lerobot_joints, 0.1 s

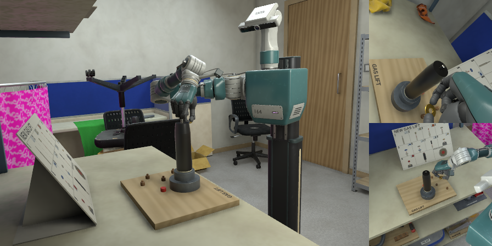R joints 85 54 -65 130 72 -86 52, 453 -88 207, 1 0 -100, 93 37 1, 7, tips 17 31 106, 18 62 108, 6 45 64, -10 42 58, -21 41 53. Torso joints 658. Camera 1146 587 384, -70 -70 -17, -70 71 -5
{"j1.pos": 85.2, "j2.pos": 54.0, "j3.pos": -64.7, "j4.pos": 130.4, "j5.pos": 71.6, "j6.pos": -85.6, "j7.pos": 52.2, "grip.pos": 8, "thumb_x.pos": 17.4, "thumb_y.pos": 31.1, "thumb_z.pos": 106.3, "index_x.pos": 17.9, "index_y.pos": 62.1, "index_z.pos": 108.1, "middle_x.pos": 6.1, "middle_y.pos": 44.8, "middle_z.pos": 64.3, "ring_x.pos": -9.6, "ring_y.pos": 41.6, "ring_z.pos": 57.5, "little_x.pos": -21.5, "little_y.pos": 41.1, "little_z.pos": 52.6, "t1.pos": 658.0}

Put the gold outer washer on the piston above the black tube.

{"j1.pos": 88.1, "j2.pos": 50.3, "j3.pos": -63.1, "j4.pos": 120.6, "j5.pos": 80.1, "j6.pos": -81.9, "j7.pos": 35.6, "grip.pos": 0, "thumb_x.pos": 17.5, "thumb_y.pos": 32.4, "thumb_z.pos": 104.7, "index_x.pos": 19.2, "index_y.pos": 57.8, "index_z.pos": 105.7, "middle_x.pos": 6.1, "middle_y.pos": 44.8, "middle_z.pos": 64.2, "ring_x.pos": -9.6, "ring_y.pos": 41.7, "ring_z.pos": 57.2, "little_x.pos": -21.2, "little_y.pos": 41.2, "little_z.pos": 52.6, "t1.pos": 658.7}
